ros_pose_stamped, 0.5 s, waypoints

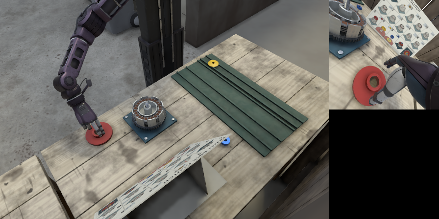R 244 -617 65, 0 0 -100, 100 0 0, 81, tips 12 -10 103, 20 89 104, 5 89 106, -8 33 55, -18 32 50. Base. Camera 842 -694 792, -51 36 -78, 63 78 -5
pose: {position: {x: 0.2437, y: -0.6169, z: 0.0646}, orientation: {x: -0.706, y: -0.708, z: 0.000, w: 0.002}}
gripper: {position: 0.0806}
thumb: {thumb_x: 0.0123, thumb_y: -0.0103, thumb_z: 0.1028}
index: {index_x: 0.0198, index_y: 0.0893, index_z: 0.1042}
middle: {middle_x: 0.0051, middle_y: 0.0893, middle_z: 0.1056}
ring: {ring_x: -0.0079, ring_y: 0.0329, ring_z: 0.0545}
little: {little_x: -0.0181, little_y: 0.0325, little_z: 0.0496}
base: {forward: 0.0000, left: 0.0000, turn_left: 0.000}

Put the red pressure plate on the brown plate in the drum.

pose: {position: {x: 0.2437, y: -0.6169, z: 0.0346}, orientation: {x: -0.706, y: -0.708, z: 0.000, w: 0.002}}
gripper: {position: 0.0684}
thumb: {thumb_x: 0.0122, thumb_y: -0.0003, thumb_z: 0.1049}
index: {index_x: 0.0197, index_y: 0.0798, index_z: 0.1051}
middle: {middle_x: 0.0050, middle_y: 0.0814, middle_z: 0.1051}
ring: {ring_x: -0.0079, ring_y: 0.0329, ring_z: 0.0547}
little: {little_x: -0.0179, little_y: 0.0325, little_z: 0.0496}
base: {forward: 0.0000, left: 0.0002, turn_left: 0.000}
